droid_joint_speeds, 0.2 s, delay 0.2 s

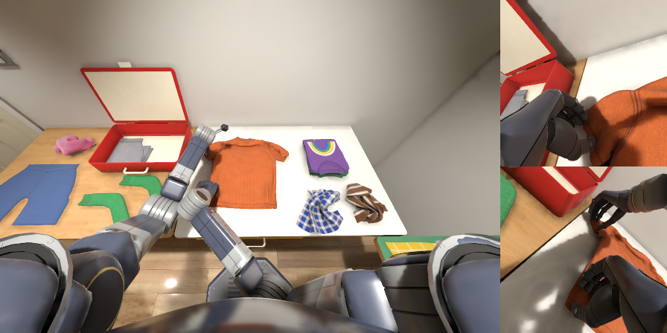R joints -89 35 47 71 -50 -68 43, 397 180 789, 0 0 -100, 100 8 0, 26, tips 15 26 124, 21 68 125, 4 67 125, -12 68 122, -28 70 109. L joints 10 43 -32 53 -10 -70 58, 656 227 788, 0 0 -100, -79 -62 0, 26, tips 15 -26 125, 21 -68 126, 4 -67 125, -12 -68 121, -28 -70 109. Torso joints 579. Base. Head 0 54. Camera 106 2 1430, 58 0 -81, 0 -100 0

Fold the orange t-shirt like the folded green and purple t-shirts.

[0.02, -0.01, 0.00, -0.05, 0.00, 0.04, 0.03, 0.73, 0.000, 0.000, 0.000, 0.000, 0.000, 0.000, 0.000, 0.000, 0.000, 0.000, 0.000, 0.000, 0.000, 0.000, 0.000, -0.02, 0.00, 0.00, -0.06, -0.01, 0.05, 0.02, 0.73, 0.000, 0.000, 0.000, 0.000, 0.000, 0.000, 0.000, 0.000, 0.000, 0.000, 0.000, 0.000, 0.000, 0.000, 0.000, 0.000, 0.000, 0.000, 0.00, 0.00, 0.00]
